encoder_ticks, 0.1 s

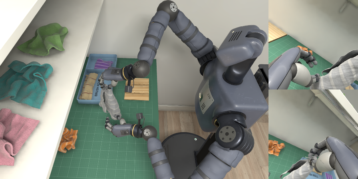R joints 133 13 -120 104 68 -72 105, 589 -30 1137, 34 -7 -94, 92 -19 34, 0, tips 15 43 123, 23 56 125, 6 56 124, -10 43 56, -22 42 51. L joints 42 41 -64 122 -8 -57 144, 565 46 977, 51 -79 -34, -84 -54 0, 25, tips 15 -27 125, 24 -66 125, 6 -67 125, -9 -40 67, -21 -39 60. Torso joints 677. Base. Camera 427 546 1840, 3 -63 -78, -100 -5 0
3557,2198,688,3227,2827,1225,3246,0,15,43,123,23,56,125,6,56,124,-10,43,56,-22,42,51,2526,2517,1317,3433,1960,1404,3691,25,15,-27,125,24,-66,125,6,-67,125,-9,-40,67,-21,-39,60,677,0,0,2048

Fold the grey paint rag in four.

3557,2211,688,3238,2817,1240,3236,0,16,49,120,22,52,123,6,52,123,-10,44,55,-21,41,51,2527,2518,1318,3430,1962,1407,3690,23,15,-27,125,24,-66,125,6,-66,125,-10,-40,67,-21,-39,60,677,0,0,2048
